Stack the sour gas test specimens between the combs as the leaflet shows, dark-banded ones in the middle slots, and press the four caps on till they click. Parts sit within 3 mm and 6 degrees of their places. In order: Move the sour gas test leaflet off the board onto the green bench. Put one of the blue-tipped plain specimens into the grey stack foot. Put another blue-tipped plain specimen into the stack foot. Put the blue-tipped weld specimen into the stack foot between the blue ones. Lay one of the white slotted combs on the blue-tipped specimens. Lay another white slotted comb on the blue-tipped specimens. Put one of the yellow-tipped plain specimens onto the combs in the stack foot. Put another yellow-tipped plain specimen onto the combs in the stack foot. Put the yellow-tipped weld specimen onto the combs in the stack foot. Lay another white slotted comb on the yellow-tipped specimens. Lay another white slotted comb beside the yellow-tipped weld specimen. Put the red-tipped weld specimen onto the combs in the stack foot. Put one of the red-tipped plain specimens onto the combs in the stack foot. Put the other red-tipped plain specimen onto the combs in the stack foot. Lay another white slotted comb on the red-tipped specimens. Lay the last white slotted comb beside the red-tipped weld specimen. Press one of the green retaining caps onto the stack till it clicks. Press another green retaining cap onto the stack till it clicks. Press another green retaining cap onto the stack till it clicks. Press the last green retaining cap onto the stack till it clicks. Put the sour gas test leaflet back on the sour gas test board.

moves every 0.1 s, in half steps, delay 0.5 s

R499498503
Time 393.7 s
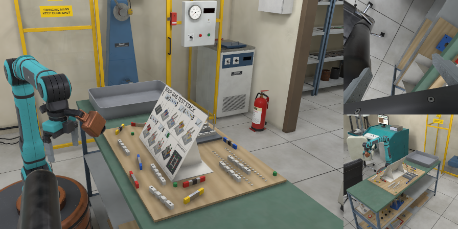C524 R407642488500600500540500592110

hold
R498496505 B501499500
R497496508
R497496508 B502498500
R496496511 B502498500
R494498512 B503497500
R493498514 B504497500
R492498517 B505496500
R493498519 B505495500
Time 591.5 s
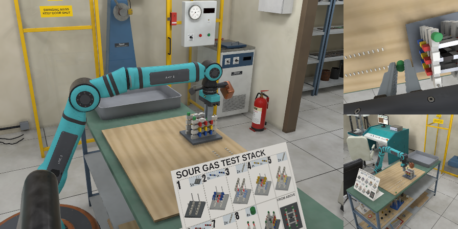C524 R544655592500600499458501591015

R507508519
hold
hold
hold
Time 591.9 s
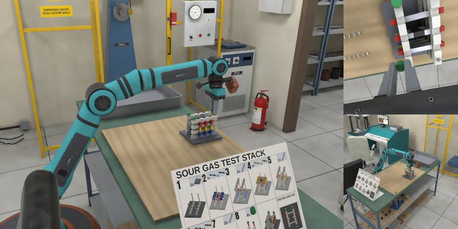C524 R552655611500600499458500591015

hold
R497498499
R497502499502502499500
R497506499
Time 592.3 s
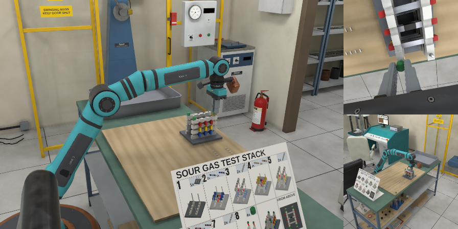C524 R554656615500600500458500591015

R497508499
R497510499500500500500
R497510499
R497512499
R497510499
R497510499
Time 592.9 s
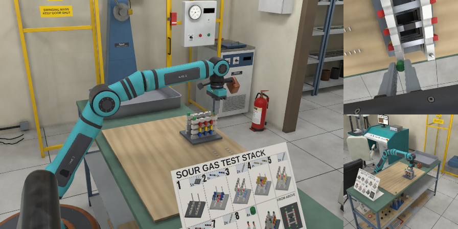C524 R554657615500600500458500591015

R497512499
R498514501
hold
R500510500
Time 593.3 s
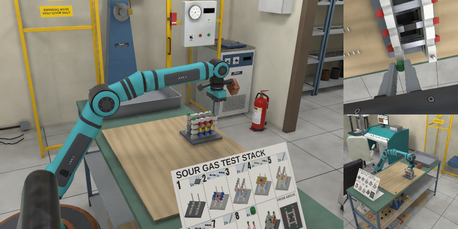C524 R554659615500600500458500591015

R500506500
R500500500
hold
hold
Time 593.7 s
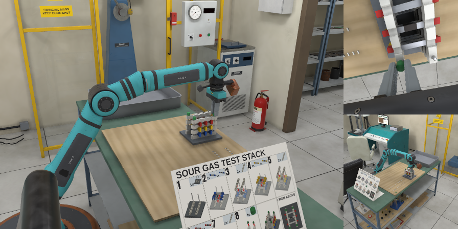C524 R554660615500600500458500591015

hold
R497496499500500500500
hold
hold
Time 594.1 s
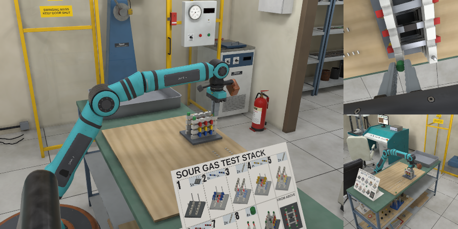C524 R554660615499600500458500591015

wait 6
R497496499500500500512
hold
hold
hold
R497488499
R499472498501500497500
R505464491
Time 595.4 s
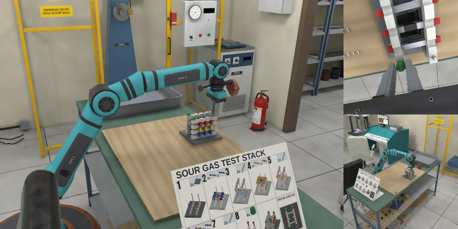C524 R554660615499600500458500591027

R513464476501502497500
R526476452502504495500
R542486425501508493500
R555494401502508490513
R565498385502510490500
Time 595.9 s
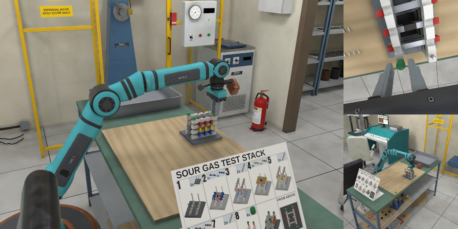C524 R554658615500600500458500591027

R570506376502510490500
R571510374502512490500
R571516374501510488500
R571520374501510488500
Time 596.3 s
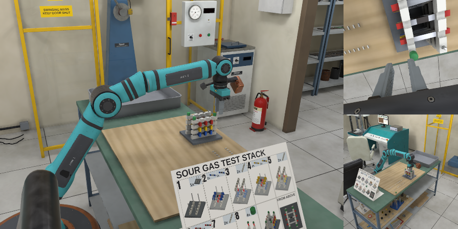C524 R559654607502600501460500592027

R572526375503510488500
R572528375503510488500
R572532375503510488500
R572534375502512490500
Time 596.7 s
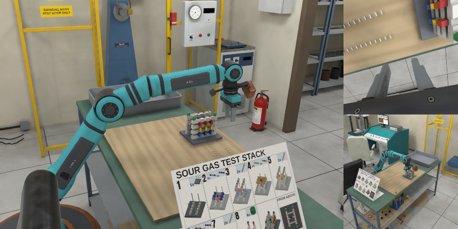C524 R570656589507600502466501594040

R571534374502512490500
R571534374502510490500
R572534375504510489500
R570534376504510489500
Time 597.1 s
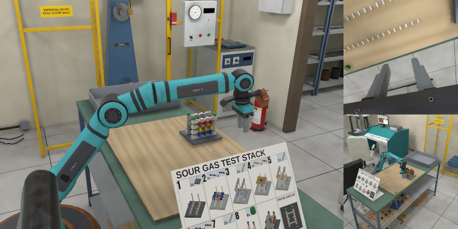C524 R582660569513599503471501596040

R565534385504510489500
R556534398502508490500
R543536422501506493500
R528540447
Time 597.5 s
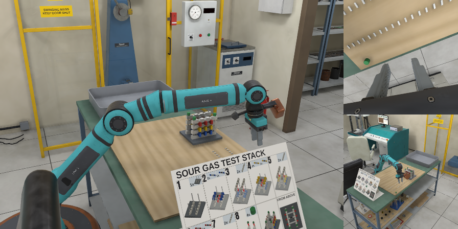C524 R594666550518598504477501597040

R515536471500502496500
R505522487
hold
hold
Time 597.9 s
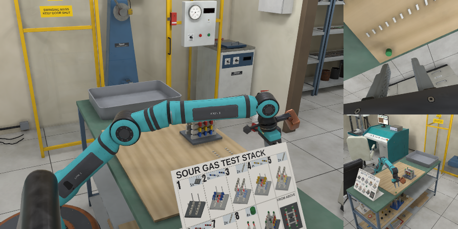C524 R604672533524597505482500598040

hold
R497498499
hold
R497504499
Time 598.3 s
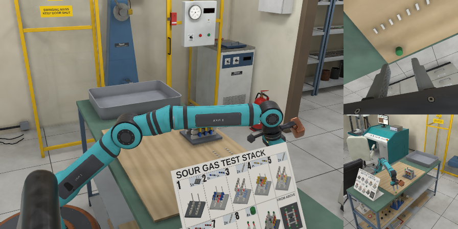C524 R607677528525597505483500598040

R497518499
R495534498
R495548498
R495550498500502500500
R497544499
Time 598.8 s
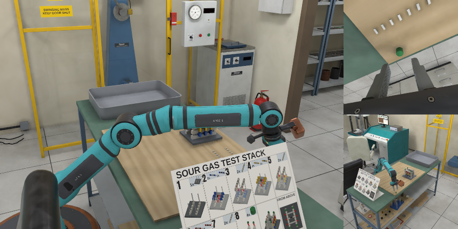C524 R607678527526597504483500599040

R497532499
hold
hold
hold
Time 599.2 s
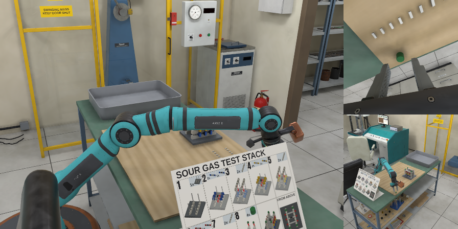C524 R607683527526597504483500599040

hold
R497498499500500500460
hold
hold
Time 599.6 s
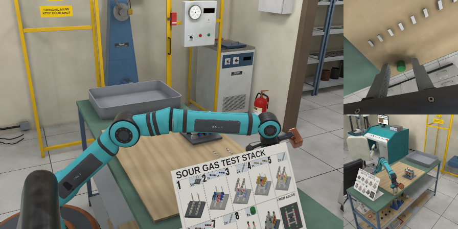C524 R607689527526597504484500599040

hold
hold
hold
R498484501
R498462501
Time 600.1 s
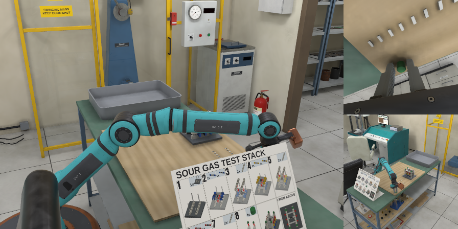C524 R607689527526597504484500599016

R494438510
R484422523
R469420546
R453428573
R440440597
R432446614
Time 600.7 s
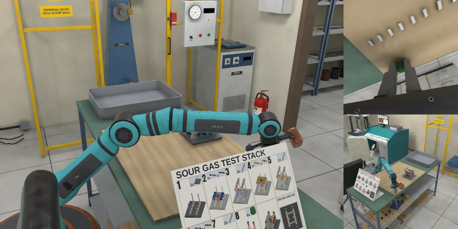C524 R607688528526597504484500599015

R427450621
R426452624
R424452624
R424452624
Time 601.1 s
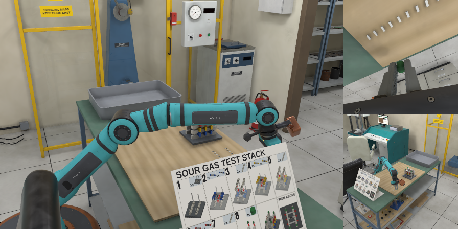C524 R603676533526597504484500599015

R422452625
R422452625
R422454625
R423456627
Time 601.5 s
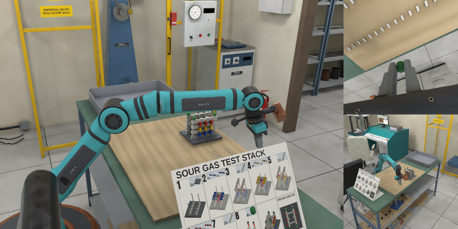C524 R593669551526597504484501599015

R423458627
R423462627
R421468628
R422474630
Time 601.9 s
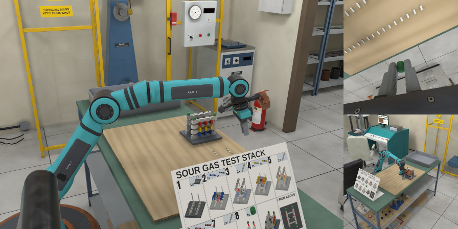C524 R581662571526597504484501599015

R420480631
R420486631
R425492622
R432496609
